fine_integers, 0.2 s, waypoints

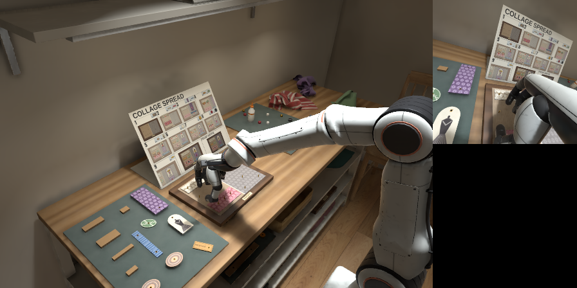R 640 -3 54, 7 18 -98, 91 -41 -1, 33, tips 22 29 161, 22 104 162, 9 62 105, -14 58 92, -31 56 84. Base. Camera 76 600 790, 54 -64 -54, -75 -66 3
64011,-342,5444,-25393,-16392,-2410,3316,2212,2878,16055,2202,10441,16193,879,6205,10541,-1379,5766,9233,-3067,5608,8363,0,0,0

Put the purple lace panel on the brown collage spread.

66898,2341,5411,-27350,-13309,-2633,3296,2204,2870,16054,2214,10455,16190,880,6207,10554,-1383,5716,9364,-2953,5543,8436,13,54,-1
